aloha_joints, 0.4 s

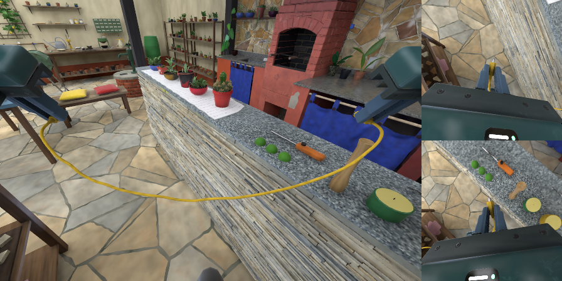R joints 131 71 -89 124 100 -98 54, 387 -291 441, 50 -1 -87, -1 -100 0, 12. L joints 138 70 -97 122 -80 95 -128, 395 290 443, 50 0 -87, -1 -100 -1, 13. Torso joints 484. Base. Head 0 35. Camera 116 -1 578, 82 0 -58, 0 -100 0
[2.405, 1.229, -1.697, 2.138, -1.393, 1.658, -2.241, 0.12, 2.294, 1.239, -1.556, 2.161, 1.738, -1.712, 0.935, 0.11, 0.484, 0.000, 0.000, 0.000, -0.002, 0.618]

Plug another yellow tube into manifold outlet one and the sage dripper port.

[2.404, 1.229, -1.698, 2.135, -1.394, 1.657, -2.244, 0.00, 2.293, 1.236, -1.557, 2.158, 1.738, -1.711, 0.935, 0.00, 0.484, -0.054, -0.022, -0.017, -0.003, 0.617]
